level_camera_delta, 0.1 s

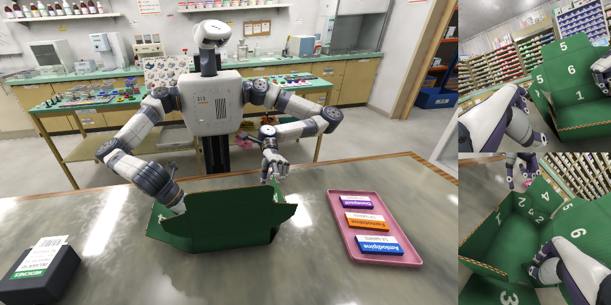R -105 521 402, 2 100 -8, 99 -3 -11, 0, tips 17 42 123, 16 55 125, 7 45 63, -10 43 56, -21 42 50. L 111 477 536, -20 73 -65, -32 58 75, 50, tips 15 -3 124, 15 -91 126, 7 -43 74, -10 -40 66, -21 -39 60. Base. Camera 569, -3 53 85, 100 5 0

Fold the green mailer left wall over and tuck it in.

R499521499505500502500t501520491i504480491m500499501r500499500l500500501 L490507499490489487501t500500500i500501500m500500500r500500500l500500500 B500500500
